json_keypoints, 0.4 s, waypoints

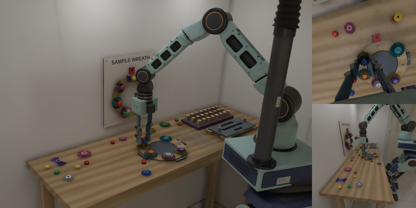R 411 363 835, -1 0 -100, 36 -93 0, 38. Base. Camera -856 788 1490, 88 -33 -35, -33 -94 5
{"arm": {"points": [411.9, 363.2, 954.7, 400.6, 389.8, 834.7, 421.2, 336.1, 834.7]}, "base": [0.0, 0.0, 0.000]}

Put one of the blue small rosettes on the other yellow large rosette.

{"arm": {"points": [412.0, 363.0, 940.8, 401.8, 387.2, 820.9, 420.4, 338.6, 820.8]}}
